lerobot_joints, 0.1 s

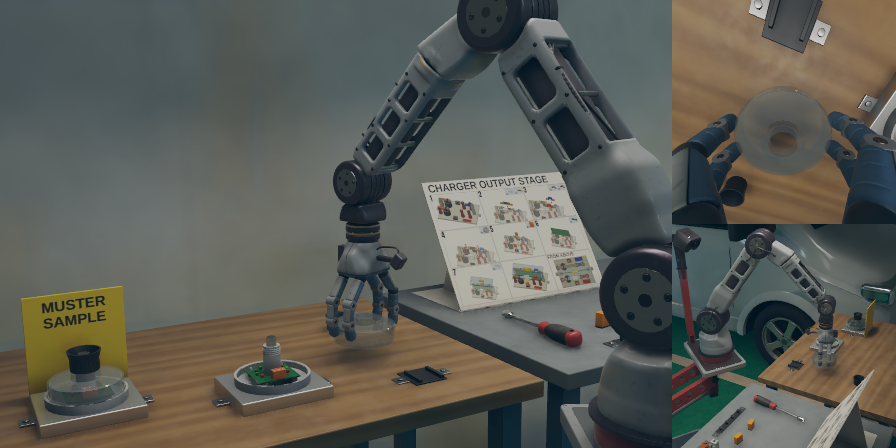R joints 41 29 109 0 42 -95, 686 -346 66, 0 -1 -100, 59 80 0, 99, tips 18 -59 147, 18 56 146, -18 57 146, -18 -59 146. Torso joints 383. Base. Camera 619 946 455, 9 -98 -16, -100 -8 -2
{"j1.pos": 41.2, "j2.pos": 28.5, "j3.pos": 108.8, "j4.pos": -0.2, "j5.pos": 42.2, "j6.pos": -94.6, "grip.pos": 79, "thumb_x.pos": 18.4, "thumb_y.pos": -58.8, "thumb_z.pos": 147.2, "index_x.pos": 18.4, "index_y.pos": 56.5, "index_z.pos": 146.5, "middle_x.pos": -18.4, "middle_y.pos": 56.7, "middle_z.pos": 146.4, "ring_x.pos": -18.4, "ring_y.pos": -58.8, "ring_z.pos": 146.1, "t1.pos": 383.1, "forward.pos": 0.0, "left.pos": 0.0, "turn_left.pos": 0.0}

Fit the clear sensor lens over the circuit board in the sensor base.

{"j1.pos": 35.4, "j2.pos": 26.0, "j3.pos": 106.9, "j4.pos": -0.3, "j5.pos": 47.1, "j6.pos": -110.5, "grip.pos": 66, "thumb_x.pos": 18.4, "thumb_y.pos": -39.4, "thumb_z.pos": 148.2, "index_x.pos": 18.4, "index_y.pos": 27.2, "index_z.pos": 146.4, "middle_x.pos": -18.4, "middle_y.pos": 27.5, "middle_z.pos": 146.4, "ring_x.pos": -18.4, "ring_y.pos": -27.8, "ring_z.pos": 146.2, "t1.pos": 383.1, "forward.pos": -0.1, "left.pos": -0.1, "turn_left.pos": 0.0}
